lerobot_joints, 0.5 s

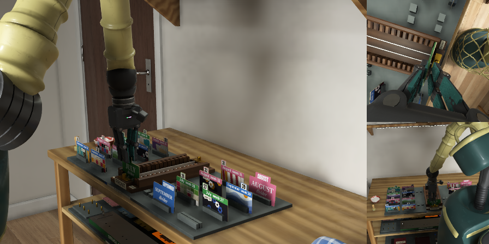R joints 145 -2 18 124 -25 -23 -30, 587 -74 100, 3 -1 -100, -93 36 -3, 13. Torso joints 603. Camera -486 -1029 541, 80 56 -24, 57 -82 -2
{"j1.pos": 145.3, "j2.pos": -1.8, "j3.pos": 18.0, "j4.pos": 124.3, "j5.pos": -25.4, "j6.pos": -22.6, "j7.pos": -29.8, "grip.pos": 12, "t1.pos": 603.1}

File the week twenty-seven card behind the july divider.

{"j1.pos": 149.4, "j2.pos": 3.8, "j3.pos": 14.7, "j4.pos": 127.0, "j5.pos": -27.4, "j6.pos": -25.2, "j7.pos": -33.4, "grip.pos": 21, "t1.pos": 603.0}
